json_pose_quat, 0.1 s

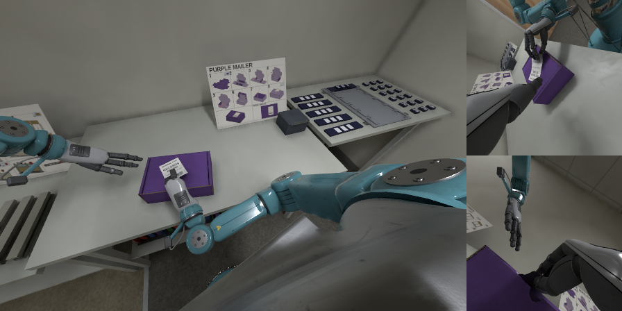R 488 -21 102, 88 -5 -47, 47 -3 88, 0, tips 16 36 124, 21 49 125, 4 52 125. L 634 152 125, 34 6 -94, 28 95 16, 28, tips 55 -104 74, 26 -140 101, 4 -153 102. Base. Head -33 50. Camera 141 -42 558, 54 -35 -77, -54 -84 0
{"right": {"position": [0.488, -0.021, 0.102], "rotation": [0.375, 0.624, 0.587, 0.354], "gripper": 0.000, "thumb": [0.016, 0.036, 0.124], "index": [0.021, 0.049, 0.125], "middle": [0.004, 0.052, 0.125]}, "left": {"position": [0.634, 0.152, 0.125], "rotation": [0.165, 0.153, 0.973, 0.059], "gripper": 0.028, "thumb": [0.055, -0.104, 0.074], "index": [0.026, -0.140, 0.101], "middle": [0.004, -0.153, 0.102]}, "base": [0.000, 0.000, 0.000], "head": [-0.576, 0.872]}

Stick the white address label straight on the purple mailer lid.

{"right": {"rotation": [0.378, 0.629, 0.582, 0.350], "thumb": [0.016, 0.039, 0.123], "index": [0.021, 0.047, 0.125], "middle": [0.004, 0.050, 0.125]}, "left": {"thumb": [0.056, -0.104, 0.075], "index": [0.027, -0.144, 0.096]}}
